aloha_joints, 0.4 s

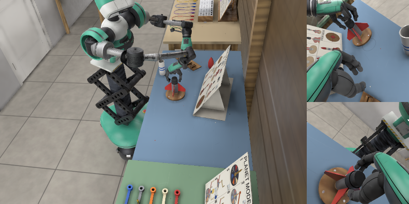R joints 98 5 -101 54 115 -111 -146, 491 -35 121, 1 1 -100, -96 -29 -1, 52, tips 15 13 124, 24 80 126, 7 80 125, -10 40 66, -21 39 60. L joints 24 57 -12 116 86 -78 -39, 438 226 121, 0 0 -100, -35 94 0, 23, tips 15 -28 124, 24 -66 125, 6 -66 125, -10 -40 66, -22 -39 60. Torso joints 210. Base. Camera 1163 -1250 1193, -43 61 -67, 86 50 -10
[0.416, 1.000, -0.217, 2.025, 1.495, -1.356, -0.681, 0.24, 0.015, -0.028, 0.124, 0.024, -0.066, 0.125, 0.006, -0.066, 0.125, -0.010, -0.040, 0.066, -0.022, -0.039, 0.060, 1.707, 0.085, -1.760, 0.947, 2.010, -1.934, -2.551, 0.54, 0.015, 0.013, 0.124, 0.024, 0.080, 0.126, 0.007, 0.080, 0.125, -0.010, 0.040, 0.066, -0.021, 0.039, 0.060, 0.210, 0.000, 0.000, 0.000]

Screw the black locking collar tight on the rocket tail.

[0.415, 1.000, -0.217, 2.025, 1.495, -1.355, -0.682, 0.24, 0.015, -0.027, 0.124, 0.024, -0.066, 0.125, 0.006, -0.066, 0.125, -0.010, -0.040, 0.066, -0.021, -0.039, 0.060, 1.709, 0.084, -1.763, 0.947, 2.008, -1.934, -2.544, 0.44, 0.015, 0.018, 0.124, 0.024, 0.075, 0.125, 0.006, 0.075, 0.125, -0.010, 0.039, 0.066, -0.021, 0.039, 0.060, 0.210, 0.000, 0.000, 0.000]
